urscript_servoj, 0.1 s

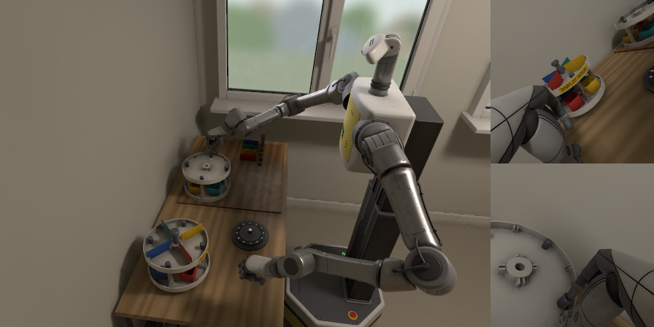R joints 38 43 -50 96 24 -64 57, 709 -231 169, 6 1 -100, 100 2 6, 10, tips 15 31 134, 17 67 133, 7 47 80, -11 43 71. L joints -26 73 -14 120 26 -19 36, 436 477 149, 21 -5 -98, -94 27 -21, 12, tips 16 -31 122, 18 -72 124, 7 -47 80, -11 -43 71. Torso joints 811. Base. Camera 394 1145 1129, 9 -80 -59, -99 -12 2
servoj([0.6664, 0.7513, -0.8755, 1.6841, 0.4245, -1.1144, 0.9987]) # right
rq_move(230) # right
set_thumb([0.015, 0.031, 0.134]) # right
set_index([0.017, 0.067, 0.133]) # right
set_middle([0.007, 0.047, 0.080]) # right
set_ring([-0.011, 0.043, 0.071]) # right
servoj([-0.4550, 1.2734, -0.2417, 2.0940, 0.4544, -0.3374, 0.6244]) # left
rq_move(225) # left
set_thumb([0.016, -0.031, 0.122]) # left
set_index([0.018, -0.072, 0.124]) # left
set_middle([0.007, -0.047, 0.080]) # left
set_ring([-0.011, -0.043, 0.071]) # left
set_torso([0.811])
set_base([0.000, 0.000, 0.0000])

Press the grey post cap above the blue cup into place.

servoj([0.6645, 0.7348, -0.9048, 1.6311, 0.4518, -1.1057, 0.9851]) # right
rq_move(212) # right
set_thumb([0.016, 0.031, 0.134]) # right
set_index([0.015, 0.081, 0.138]) # right
servoj([-0.4448, 1.2785, -0.2466, 2.0956, 0.4593, -0.3455, 0.6273]) # left
rq_move(226) # left
set_thumb([0.016, -0.030, 0.122]) # left
set_middle([0.006, -0.048, 0.080]) # left
set_torso([0.809])
set_base([0.000, 0.000, -0.0002])
